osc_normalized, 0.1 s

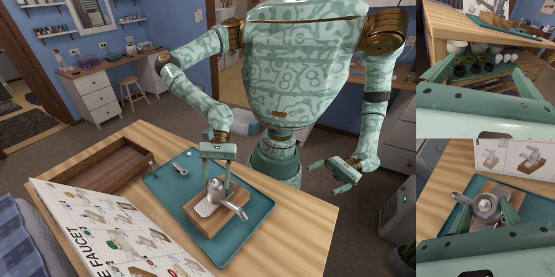R 564 -91 124, 71 23 -66, 31 -95 0, 53. L 269 210 -26, 74 -67 -7, -67 -74 6, 110. Base. Camera 867 89 567, -67 -42 -61, -47 88 -8

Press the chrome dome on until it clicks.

[0.000, 0.000, -0.013, 0.000, 0.000, 0.000, 0.21, 0.000, 0.000, 0.000, 0.000, 0.000, 0.000, -1.00, 0.000, 0.000, 0.000]
